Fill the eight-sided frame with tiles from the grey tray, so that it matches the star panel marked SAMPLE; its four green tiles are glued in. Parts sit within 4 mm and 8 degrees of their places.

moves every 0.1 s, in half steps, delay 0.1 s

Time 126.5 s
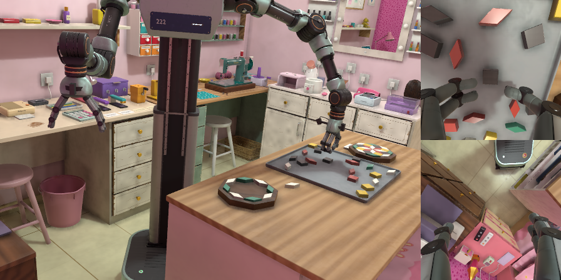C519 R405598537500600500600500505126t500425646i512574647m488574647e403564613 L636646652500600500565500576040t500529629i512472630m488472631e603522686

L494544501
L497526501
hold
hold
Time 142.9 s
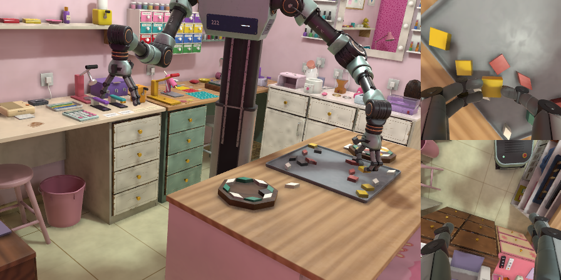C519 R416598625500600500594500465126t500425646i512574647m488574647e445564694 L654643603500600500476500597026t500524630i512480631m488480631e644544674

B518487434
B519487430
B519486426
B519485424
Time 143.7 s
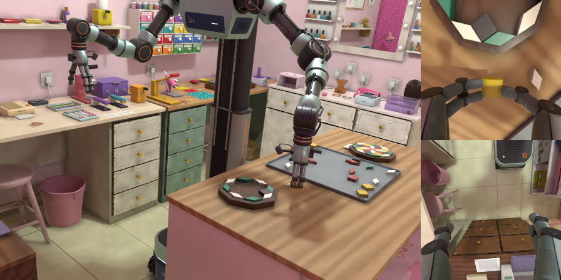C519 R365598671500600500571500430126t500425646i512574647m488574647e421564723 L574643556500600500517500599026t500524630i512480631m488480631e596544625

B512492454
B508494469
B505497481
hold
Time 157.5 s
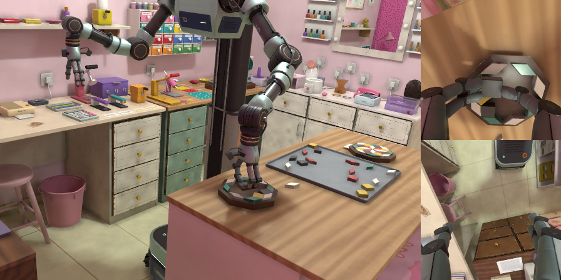C519 R354598691500600500561500421126t500425646i512574647m488574647e415564736 L535643548500600500454500589026t500524630i512480630m488480631e567549613

L505512503
L510526504
L507520504
hold
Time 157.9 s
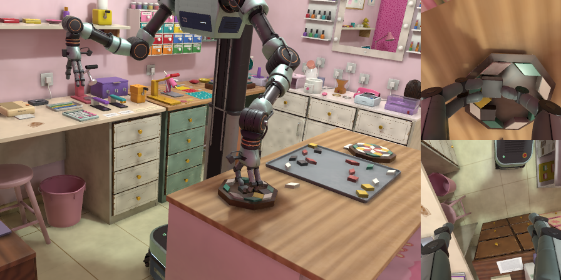C519 R354598691500600500561500421126t500425646i512574647m488574647e415564736 L537646548500600500454500589026t500524630i512480630m488480631e566551613

hold
hold
L501500503500498500500
L503506502
L502514501
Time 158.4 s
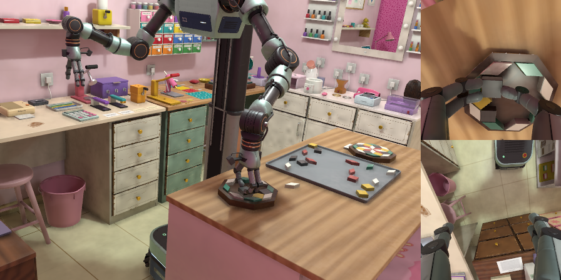C519 R354598691500600500561500421126t500425646i512574647m488574647e415564736 L537647548500600500454500589026t500524630i512480630m488480631e565551613

L499516502
L500510500
L500502496
hold
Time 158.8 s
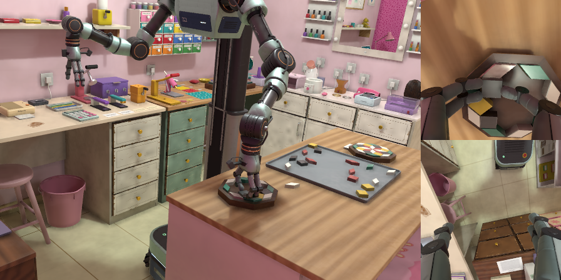C519 R354598691500600500561500421126t500425646i512574647m488574647e415564736 L537650548500600500454500589026t500524630i512480630m488480631e562553613

hold
hold
hold
L501498503t500493497i500505499m500505499
Lt500498499i500502500m500502500
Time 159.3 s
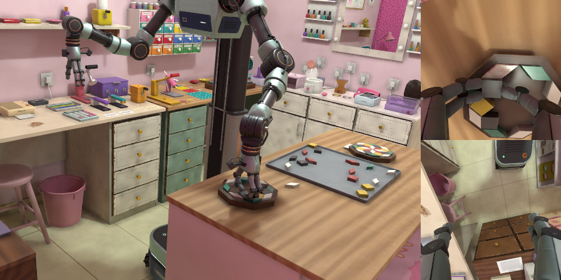C519 R354598691500600500561500421126t500425646i512574647m488574647e415564736 L537650547500600500454500589026t500524630i512480631m488480631e561553613

L501498503t500501500i500499500m500499500
L501494503t500503500i500498499m500498499
L505472503t500504500i500496499m500496499
L516452505500504500500t500506500i500493500m500493500
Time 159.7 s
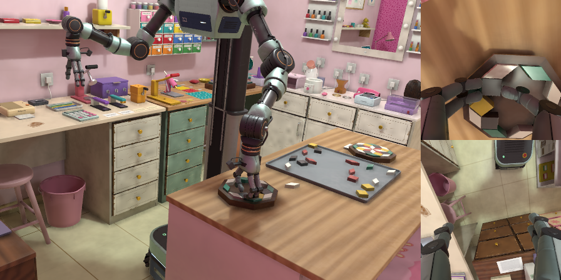C519 R354598691500600500561500421126t500425646i512574647m488574647e415564736 L537650547500600500454500589029t500525630i512479631m488479631e561553613

L548456513500516500500t500504500m500494500
L583474521500526500500t500502500
L603488524500532500500i500498500
L605494525500532500500
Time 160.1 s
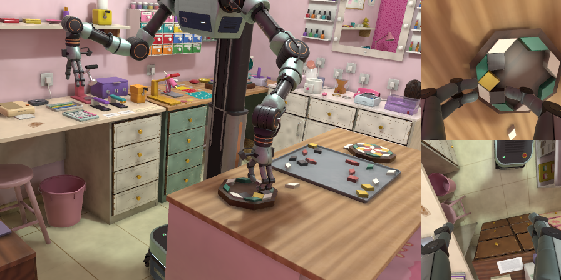C519 R354598691500600500561500421126t500425646i512574647m488574647e415564736 L549643550501600500466501594040t500530629i512473631m488473631e574544613

L603498524500532500500
L601498523500532500500
L586496521502528501500
L569496517500522500500
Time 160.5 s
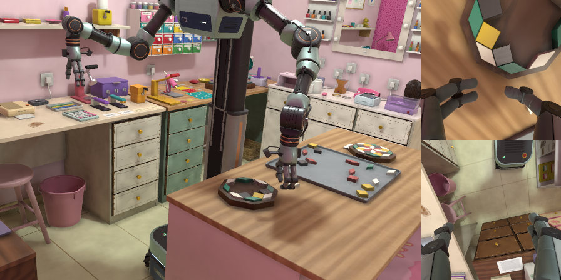C519 R354598691500600500561500421126t500425646i512574647m488574647e415564736 L571643555500600500489500599040t500530629i512472631m488472630e583532613

L538496512
L515498507500504500500
hold
hold
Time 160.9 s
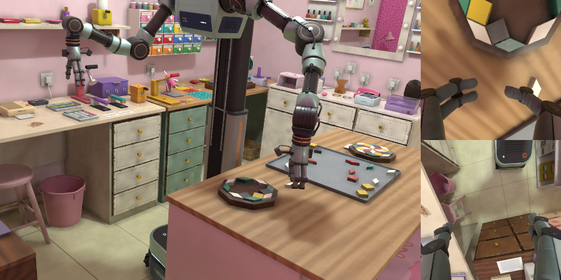C519 R354598691500600500561500421126t500425646i512574647m488574647e415564736 L578643556500600500497500600040t500530629i512472631m488472630e586528613

hold
hold
B497502504
B487508515
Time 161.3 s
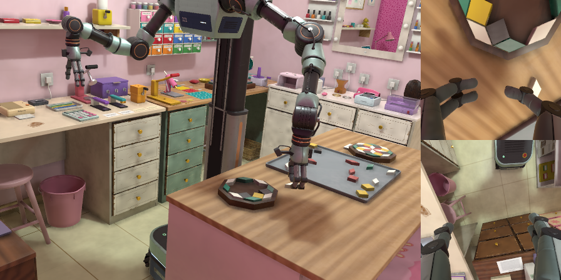C519 R354598691500600500561500421126t500425646i512574647m488574647e415564736 L578643556500600500497500600040t500530629i512472631m488472630e586529613

B474515530
B462522543
B453526553
B450528557
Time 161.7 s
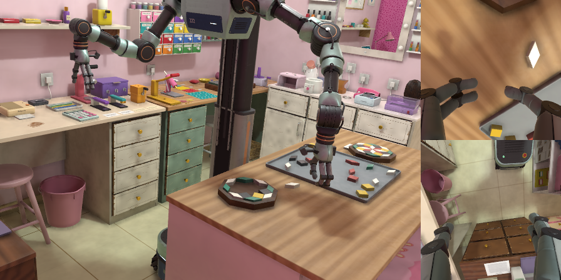C519 R370599678501600500569500427126t500425646i512574647m488574647e425565731 L606642566501600500487500599040t500530629i512472631m488472630e605528621

B452527555
B459523548
B471516534
B485508518
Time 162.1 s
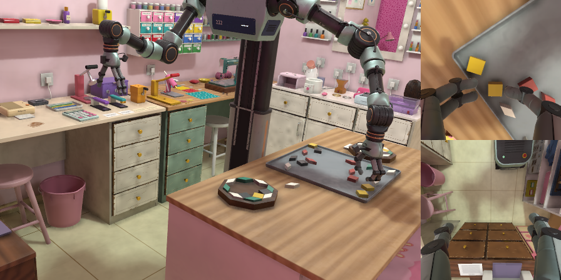C519 R403597662499600500579501439126t500425646i512574647m488574647e447564721 L653644587499600500472500596040t500530629i512472631m488472630e642529642

hold
L490494496
hold
hold
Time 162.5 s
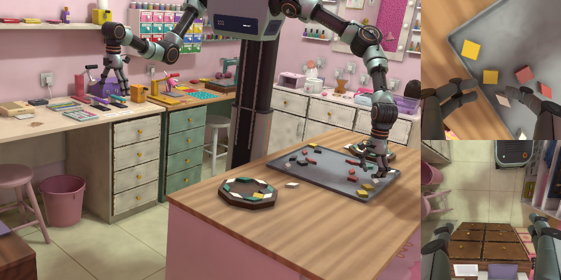C519 R403598661500600500580500440126t500425646i512574647m488574647e451564720 L655642590500600500470500595040t500530629i512472631m488472630e648528647

hold
hold
hold
hold
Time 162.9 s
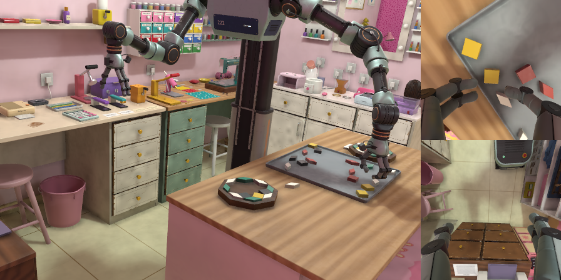C519 R405597661500600500580500440126t500425646i512574647m488574647e451564720 L656643590500600500470500595040t500530629i512472631m488472630e648529647

hold
hold
L502526501
L503554502
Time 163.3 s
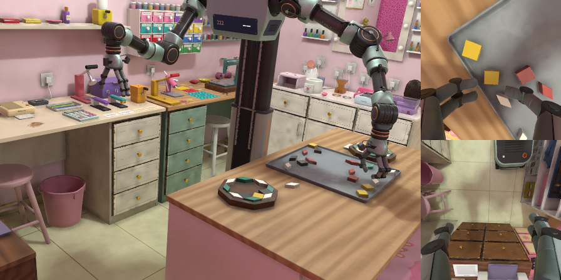C519 R404598660500600500580500440126t500425646i512574647m488574647e451564720 L656643589500600500470500596040t500530629i512472631m488472630e648529647

L500560504
L500544504
L498522503
hold
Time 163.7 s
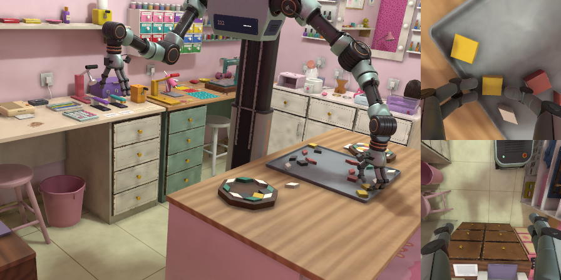C519 R405598660500600500580500440126t500425646i512574647m488574647e451564720 L656654590500600500470500595040t500530629i512472631m488472630e640543648

hold
hold
hold
L501498503
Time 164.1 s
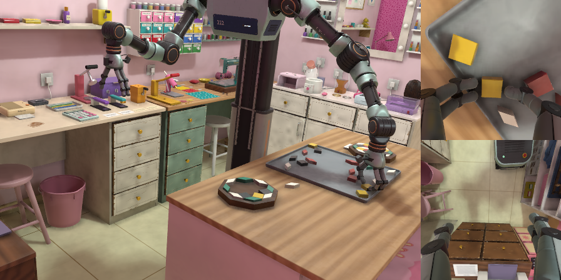C519 R405598661500600500580500440126t500425646i512574647m488574647e451564720 L656655590500600500470500595040t500530629i512472631m488472630e639544648

Lt500494500i500505500m500505500
hold
Lt500495500i500505500m500505500
Lt500497500i500505500m500505500
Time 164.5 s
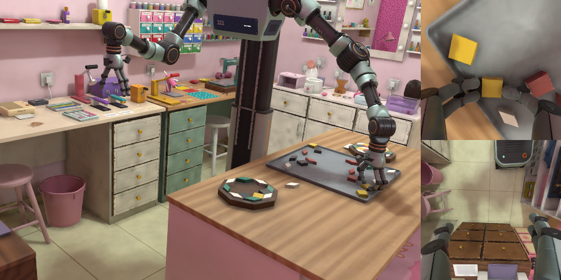C519 R405598660500600500580500440126t500425646i512574647m488574647e451564720 L656655590500600500470500595031t500525630i512476631m488476630e639544648

Li500505500m500505500
Lt500498500i500505500m500505500
Lt500501499i500501499m500501499
Lt500497497i500503498m500503498
Lt500494496i500504497m500504497
Lt500493497i500505498m500505498
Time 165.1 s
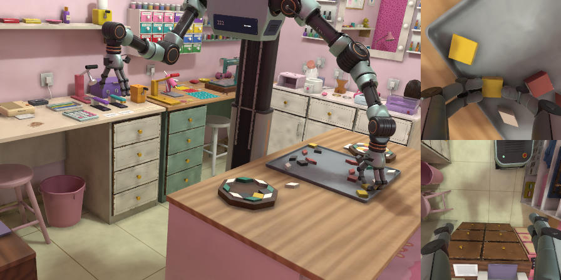C519 R405598660500600500580500440126t500425646i512574647m488574647e451564720 L656655590500600500470500595027t500524629i512480630m488480630e639544648

Lt500491497i500506498m500507498
Li500507498
hold
L499494502
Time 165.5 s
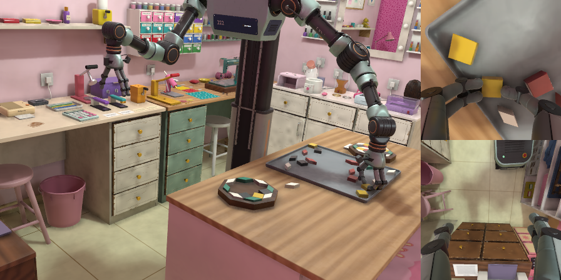C519 R405598660500600500580500440126t500425646i512574647m488574647e451564720 L656654590500600500470500595026t500524630i512480631m488480631e639544648

L499480502
L502454501
L482440506500506500500
L446444511500518500500
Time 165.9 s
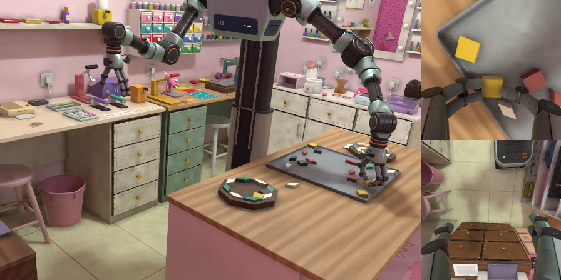C519 R405598660500600500580500440126t500425646i512574647m488574647e451564720 L656649589501600500471500596026t500524630i512480631m488480631e643539649

L413464519500530500500
L396484523502536501500
L401494519501534503500
L417496517499528502500
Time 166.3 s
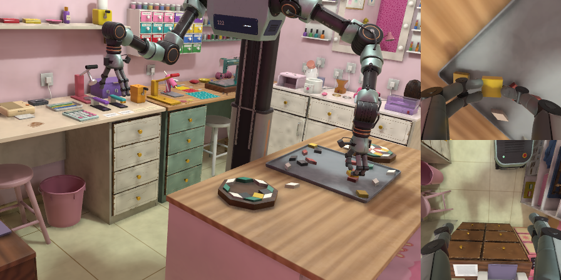C519 R404598661500600500580500440126t500425646i512574647m488574647e451564720 L637643593500600500492500600026t500524630i512480631m488480631e649527647

L445496513500520500500
L477496507
hold
L501498503
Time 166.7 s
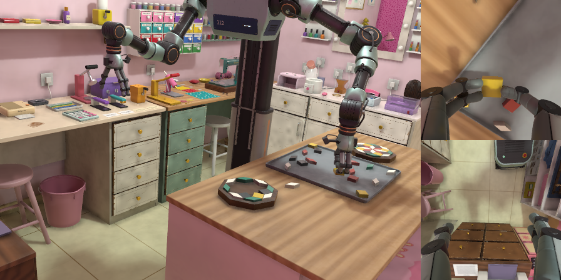C519 R405598660500600500580500440126t500425646i512574647m488574647e451564720 L628642594500600500504500600026t500524630i512480631m488480631e648529648

hold
B503498496
B513492485
B526483470
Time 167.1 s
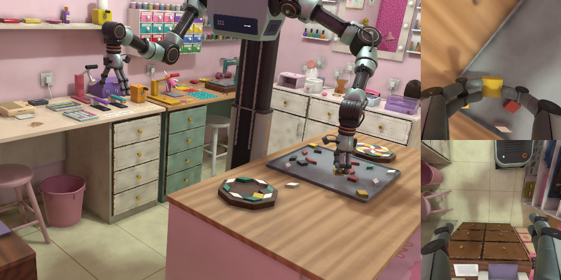C519 R404597661500600500580500439126t500425646i512574647m488574647e451564720 L626643593500600500505500600026t500524630i512480631m488480631e648529648

B537475457
B544469448
B547468445
B544470447
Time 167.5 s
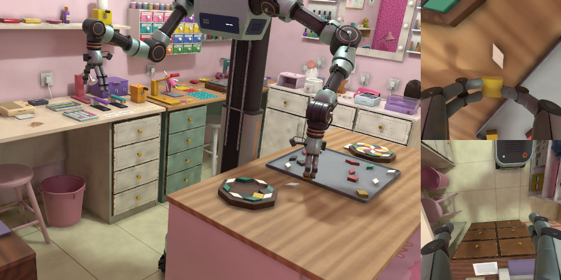C519 R377598675500600500571500429126t500425646i512574647m488574647e434564726 L588643577500600500518500598026t500524630i512480631m488480631e621529631

B537474454
B526482467
B513491484
hold
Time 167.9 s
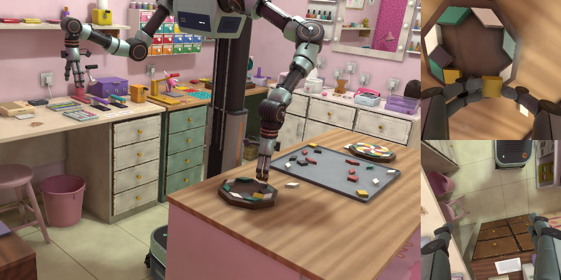C519 R353599690501600500562500422126t500425646i512574647m488574647e416565735 L552642568501600500529500596026t500524630i512480631m488480631e589529615

hold
hold
hold
hold
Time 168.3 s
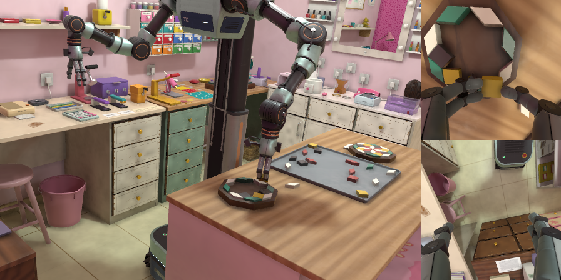C519 R356597690500600500562500421126t500425646i512574647m488574647e415564736 L554643568500600500529500596026t500524630i512480631m488480631e587529615

hold
hold
hold
hold
